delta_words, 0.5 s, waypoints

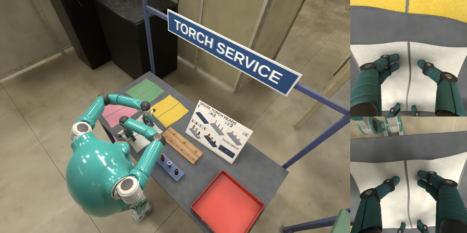R -343 1299 720, 0 100 0, -71 0 71, 37, tips 0 -28 145, 12 26 146, -12 26 146. L -214 1298 848, 0 100 0, 71 0 -71, 38, tips 0 28 145, 12 -27 147, -12 -28 147. Base. Camera 2166, 0 82 58, 100 0 0

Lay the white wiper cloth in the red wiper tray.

R down 2 tipaway 1 close 18t500505500i500496501m500496501 L down 3 tipaway 0 close 10t500496500i500505500m500506500 B500500500
